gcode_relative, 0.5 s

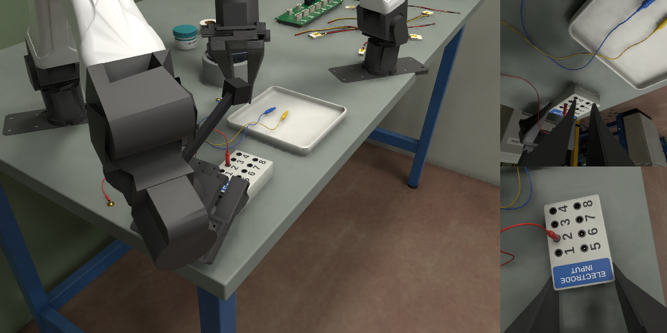R 355 -116 870, -36 42 -84, 75 67 1, 60. L 229 -48 931, 46 -11 -88, 34 94 6, 18. Camera 792 -233 1245, -76 27 -60, 33 95 1

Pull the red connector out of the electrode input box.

T1 G91 G1 X0.0 Y0.0 Z0.0 A0.0 B0.0 C0.0 S49.5
T2 G91 G1 X34.7 Y-36.2 Z-7.4 A-7.4 B-11.9 C10.1 S17.5
